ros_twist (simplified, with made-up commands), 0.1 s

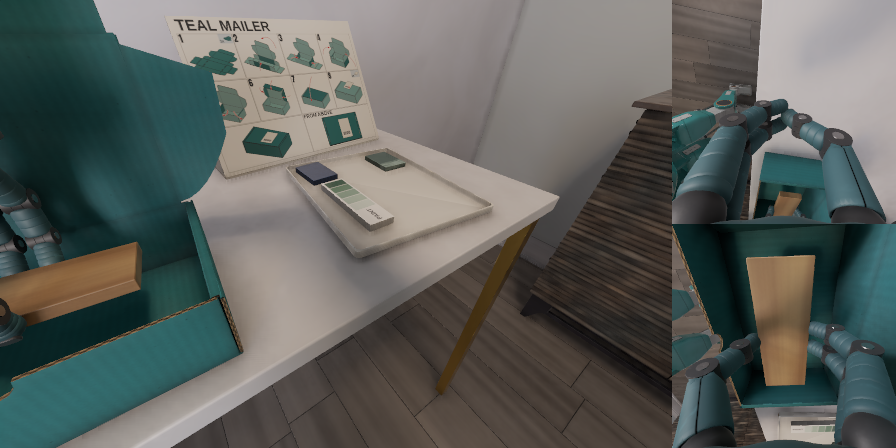R 420 76 87, 0 0 -100, 100 -4 0, 50, tips 0 -34 145, 12 33 146, -12 33 146. L 367 391 124, -1 0 -100, 99 12 0, 0, tips 0 5 144, 12 -4 146, -12 -3 146. Base. Head -33 36. Camera 181 -48 238, 68 -45 -58, -55 -83 0

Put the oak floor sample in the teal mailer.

right_twist: {linear: {x: 0.006, y: -0.001, z: -0.194}, angular: {x: 0.00, y: 0.00, z: 0.00}}
right_gripper: {position: 0.035}
right_thumb: {thumb_x: 0.000, thumb_y: 0.000, thumb_z: 0.000}
right_index: {index_x: 0.000, index_y: 0.000, index_z: 0.000}
right_middle: {middle_x: 0.000, middle_y: 0.000, middle_z: 0.000}
left_twist: {linear: {x: 0.000, y: 0.000, z: 0.000}, angular: {x: 0.00, y: 0.00, z: 0.00}}
left_gripper: {position: 0.000}
left_thumb: {thumb_x: 0.000, thumb_y: 0.000, thumb_z: 0.000}
left_index: {index_x: 0.000, index_y: 0.000, index_z: 0.000}
left_middle: {middle_x: 0.000, middle_y: 0.000, middle_z: 0.000}
cmd_vel: {linear: {x: 0.000, y: 0.000}, angular: {z: 0.00}}
head: {pan: 0.00, tilt: 0.00}
